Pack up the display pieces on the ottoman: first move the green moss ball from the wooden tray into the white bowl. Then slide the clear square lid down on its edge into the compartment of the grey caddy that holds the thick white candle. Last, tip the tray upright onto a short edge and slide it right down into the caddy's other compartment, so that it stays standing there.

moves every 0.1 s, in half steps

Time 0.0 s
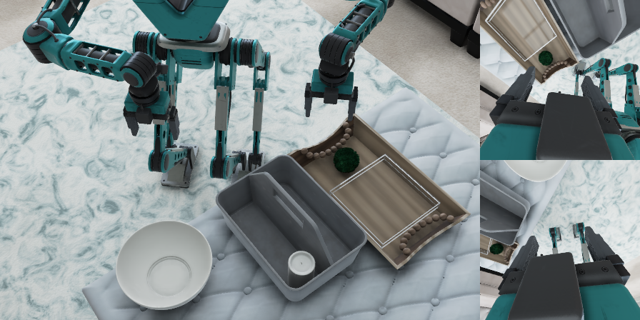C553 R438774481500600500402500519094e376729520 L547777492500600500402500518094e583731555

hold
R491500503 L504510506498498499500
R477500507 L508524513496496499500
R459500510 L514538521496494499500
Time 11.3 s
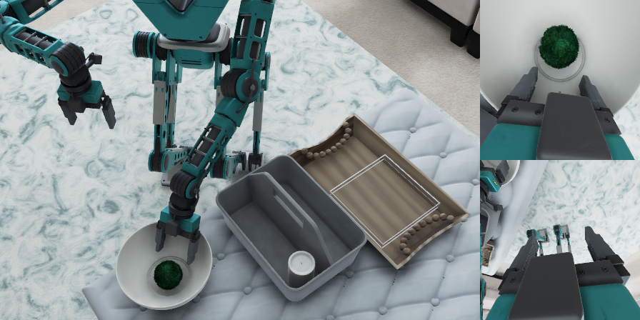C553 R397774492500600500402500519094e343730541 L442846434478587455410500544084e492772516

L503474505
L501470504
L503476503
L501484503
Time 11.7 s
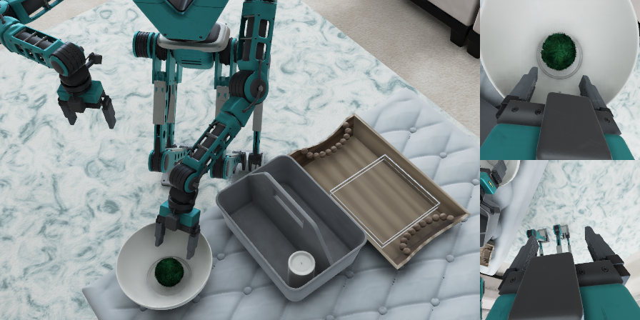C553 R397774492500600500402500519094e343730541 L442840435478587455410500544084e497775517

hold
hold
hold
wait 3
L498500499
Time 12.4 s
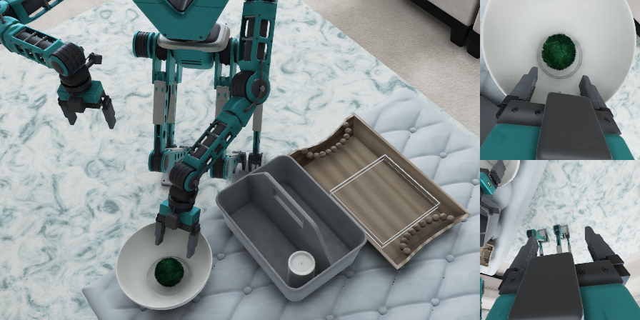C553 R397774492500600500402500519094e343730541 L442840435478587455410500544084e498775517

hold
hold
hold
R500498500 L500496500
R500488500e500488500 L500488500e503484497
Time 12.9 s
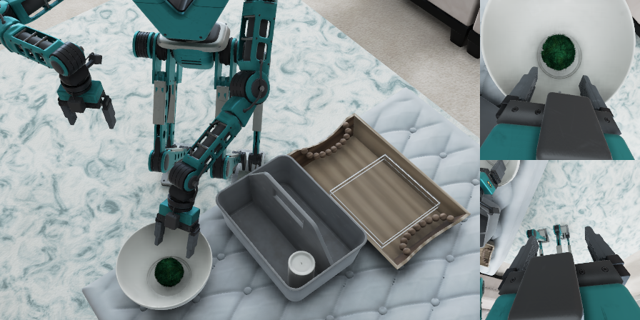C553 R397774492500600500402500519094e343730541 L442839435478587455410500544084e498775517

R500474500e500474500 L500476500e501470496
R500462500e500464500 L501462498e501462498
R500454500e500458500 L502454501e503462499
R500452500e500456500 L502452501e504460499
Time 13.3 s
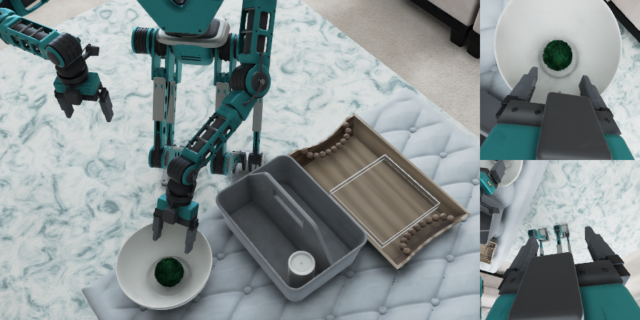C553 R397766492500600500402500519094e343722541 L442831435478587455410500544084e498767516

R500454500e500458500 L502454501e502460501
R500458500e500458500 L500458500e500458500
R500460500e500458500 L500460500e498458499
R500462500e500460500 L500462500e498458499
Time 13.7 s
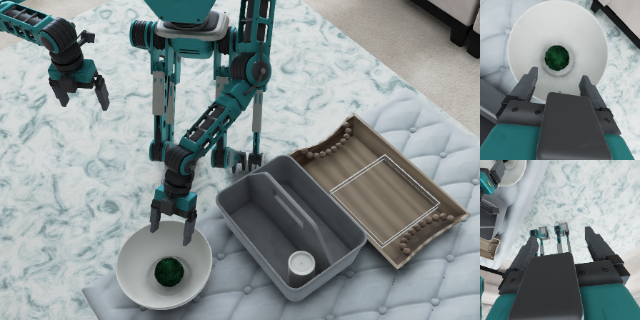C553 R397756492500600500402500519094e343712541 L442821435478587455410500544084e499758516

R500458500e500458500 L500458500e500458500
R500458500e500458500 L500458500e500458500
R500460500e500458500 L500460500e500458500
R500462500e500460500 L500462500e498458499
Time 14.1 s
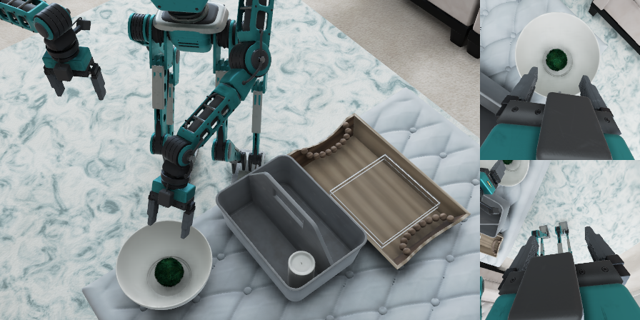C553 R397747492500600500402500519094e343703541 L442812435478587455410500544084e499748516

R500458500e500458500 L500458500e500458500
R500458500e500458500 L500458500e500458500
R500464500e500462500 L500464500e496458501
R500478500e499470502 L500478500e494464500
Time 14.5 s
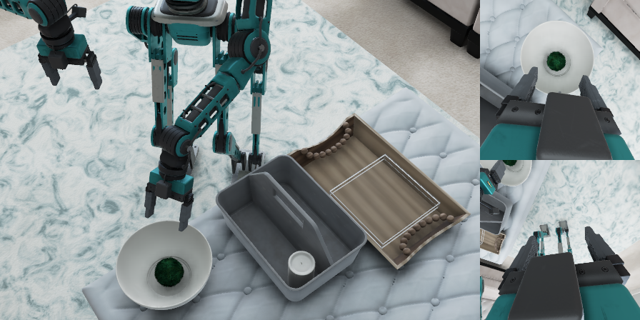C553 R397738492500600500402500519094e343694541 L442803435478587455410500544084e498739516

R500492500 L500492500
L500498500
hold
hold
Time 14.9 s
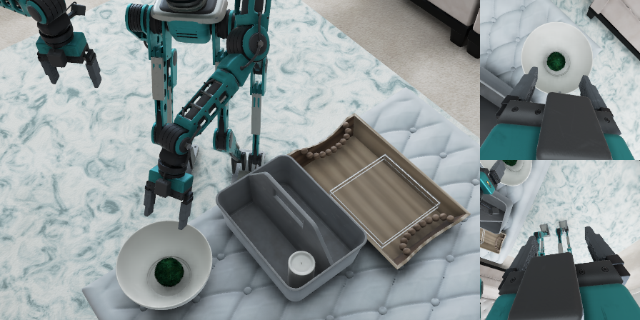C553 R397737492500600500402500519094e343692541 L442802435478587455410500544084e498737516

hold
L513494506499500497478
L527490515500502494500
L543486522501502492500
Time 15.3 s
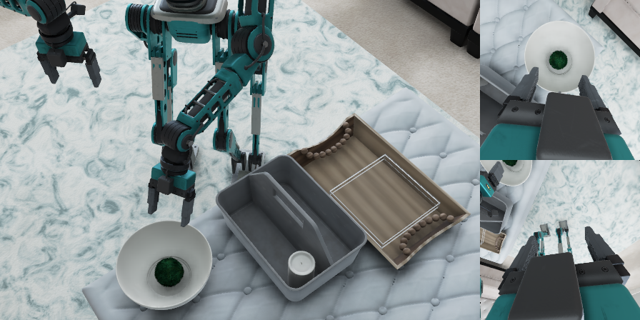C553 R397737492500600500402500519094e343692541 L445801437480587455410502545077e502738517

L554482528499504491500
L568476537498504487500
L579474542499504485500
L585474544499506485500
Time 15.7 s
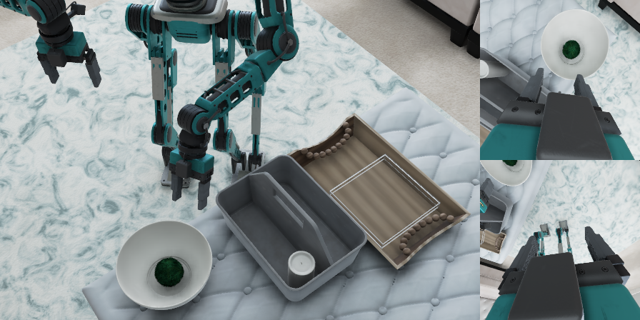C553 R397737492500600500402500519094e343692541 L460796445486588454412511547062e519743522

L588478545499506483500
L590486546499504483500
L592492546499504483500
L592496548499506483500
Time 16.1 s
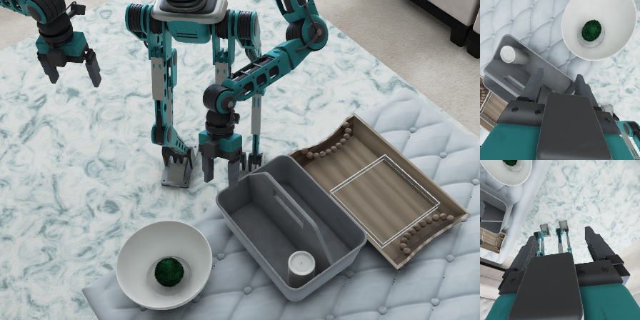C553 R397737492500600500402500519094e343692541 L480792455496588454416522550062e537742530

L592498548499506483500e581476536
L592500546499506483500
L592502546499506483500
L592500548497504482500
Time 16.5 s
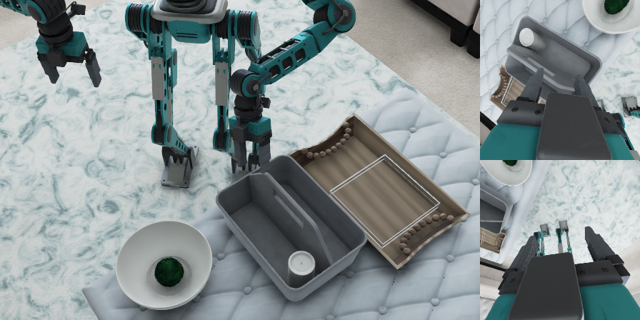C553 R397737492500600500402500519094e343692541 L501792466505588452423534554062e554736538

L590500548497504482500
L590500546499506483500
L590500546499506483500
L592500548499506483500
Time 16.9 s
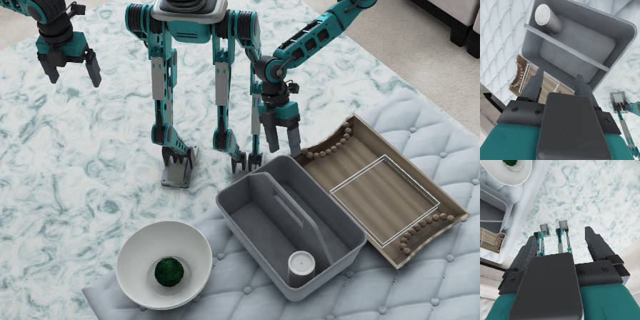C553 R397737492500600500402500519094e343692541 L521792476515586450430544556062e569726548

L592502548499506483500
L590510546497504484500
L587520545497504484500
L579538542499504485500
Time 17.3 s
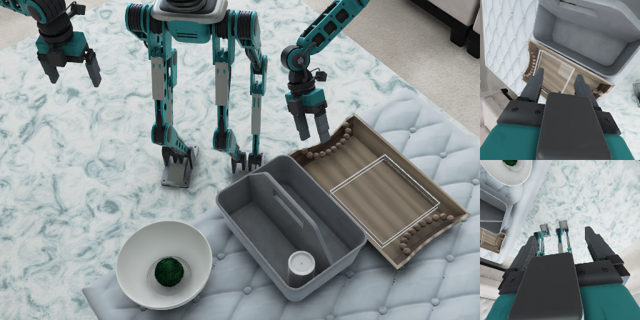C553 R397737492500600500402500519094e343692541 L541794487523582448439554558062e578712555

L574556538500504485500
L568568537500504487500
L564570535499504489500
L561572532499504489500
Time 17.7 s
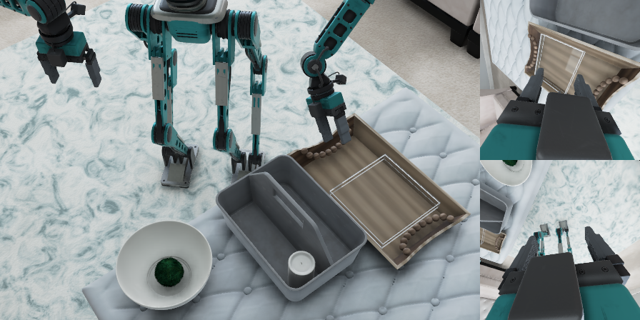C553 R397737492500600500402500519094e343692541 L557808495529579447446560560062e579712559

L562572530498504487500
L556572522498504487500e482544511
L549572511499502489500e477548505
L537564497499502489500
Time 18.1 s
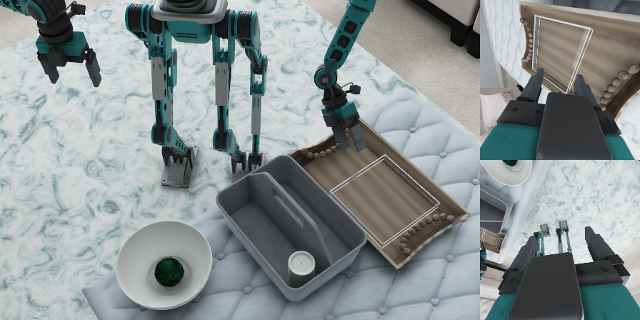C553 R397737492500600500402500519094e343692541 L569825499535576445454565560062e575722561

L526554490499504491500
L518540485500502494500
L512528489500500494500
L504514493
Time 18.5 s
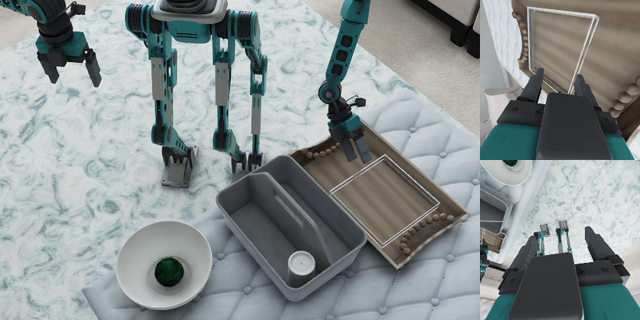C553 R397737492500600500402500519094e343692541 L574834497538573444459568561062e569731561

L501502498500500500500
L500498500
hold
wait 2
L502500501
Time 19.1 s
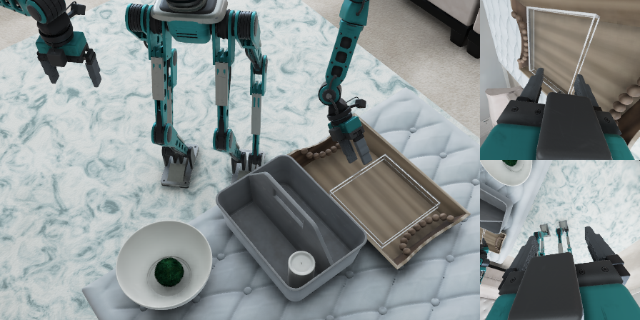C553 R397737492500600500402500519094e343692541 L574835496538573444459568561062e569731561

hold
L502500501
hold
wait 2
L500512500
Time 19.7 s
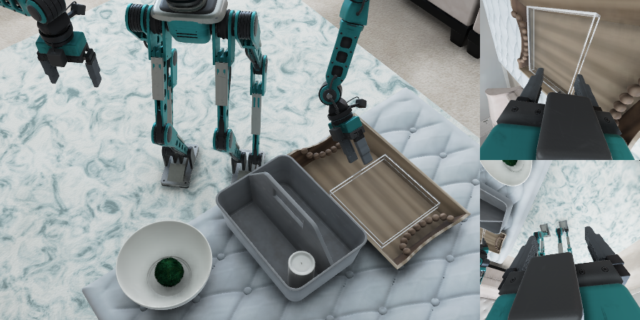C553 R397737492500600500402500519094e343692541 L574835497538573444459568561062e569731561

L501526498
L502542494
L504550493
L501544496
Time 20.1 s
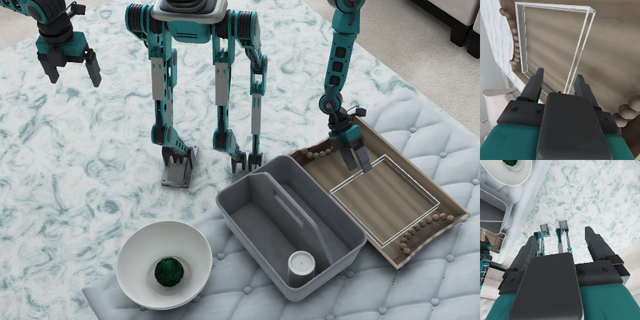C553 R397737492500600500402500519094e343692541 L575845496538573444459568561062e563738561

L501530498
L503514499
L500504500
hold
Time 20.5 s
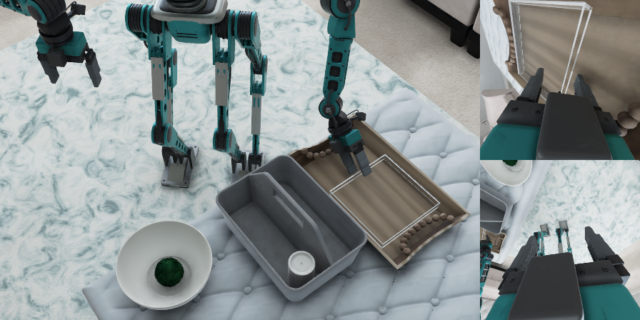C553 R397737492500600500402500519094e343692541 L575847495538573444459568561062e559742560

hold
hold
L502504501
L502510501
L498512499
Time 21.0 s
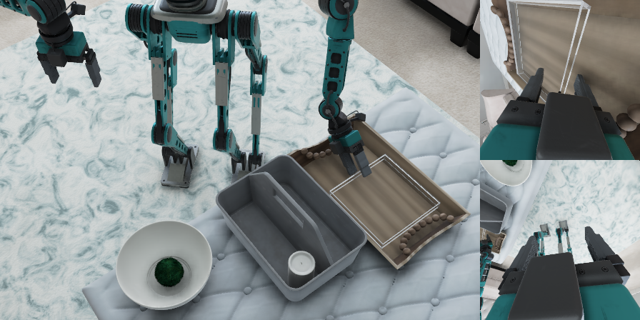C553 R397737492500600500402500519094e343692541 L575849495538573444459568561062e558743560

L500510500
L500510500
L500500500
hold
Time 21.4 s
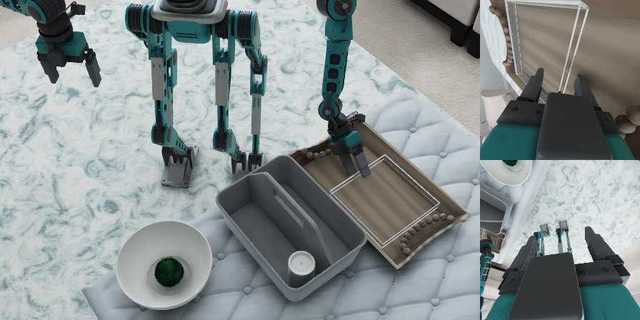C553 R397737492500600500402500519094e343692541 L575849495538573444459568561062e557743559

hold
hold
hold
hold
L503498497
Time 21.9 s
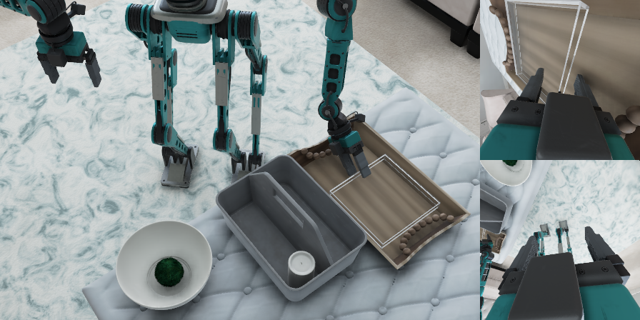C553 R397737492500600500402500519094e343692541 L575849495538573444459568561062e557743560

L506496494
L508498488
L511500485
L511500485
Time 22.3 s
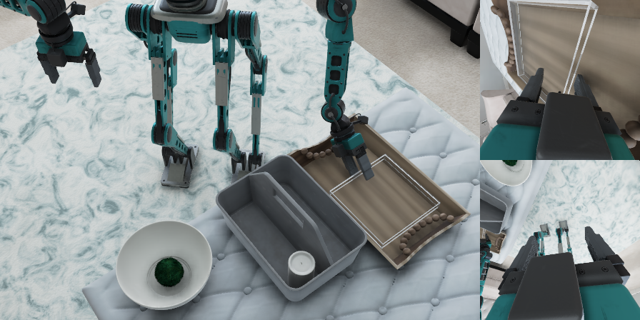C553 R397737492500600500402500519094e343692541 L577849493538573444459568561062e556743558

L511498485
L506490489497500497500
L504480493493500496500
L503466499490500493500
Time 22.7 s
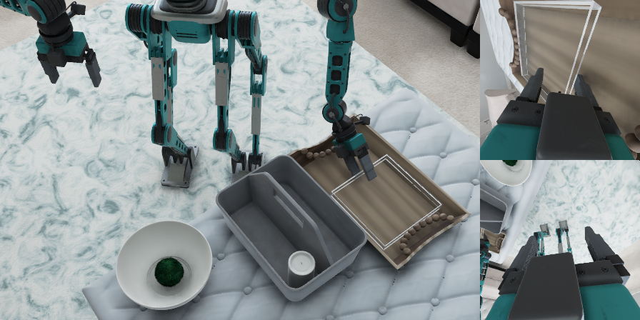C553 R397737492500600500402500519094e343692541 L578846491540571441460571558063e557743558

L503452499487500489500
L504438495485500489500
L507430490484500491500
L511430487486500491500
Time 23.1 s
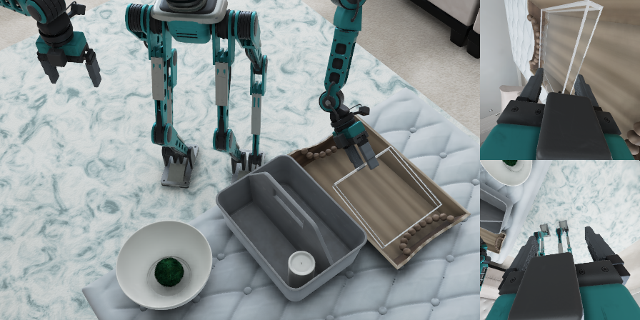C553 R397737492500600500402500519094e343692541 L578833490544561435466579551063e564737562

L511434485490500493500
L512442483493500496500
L512456481
L512476481
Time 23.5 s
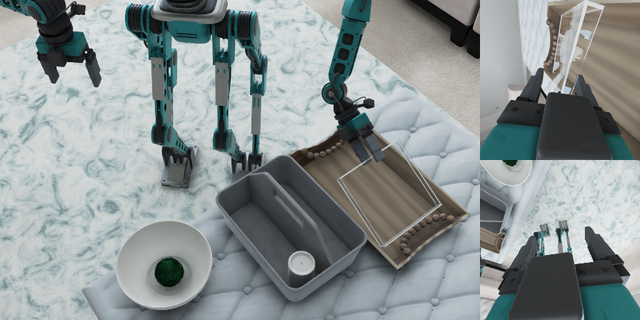C553 R397737492500600500402500519094e343692541 L581822487546558432467582548062e570730563

L514492481
L512504483
L509510486
L507510490
